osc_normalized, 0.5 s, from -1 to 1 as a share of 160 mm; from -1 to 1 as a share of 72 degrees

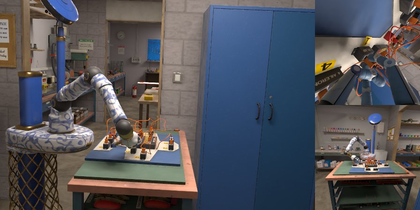R 514 19 79, -16 80 -57, -19 54 82, 22, tips 0 29 102, 13 2 147, -14 3 147. Base. Camera 1186 -1442 555, -34 93 -15, 93 35 4

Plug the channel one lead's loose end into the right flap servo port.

[0.002, -0.006, -0.030, 0.000, 0.000, 0.000, 0.90, 0.000, 0.000, 0.000, 0.000, 0.000, 0.000, 0.000, 0.000, 0.000, 0.000, 0.000, 0.000]
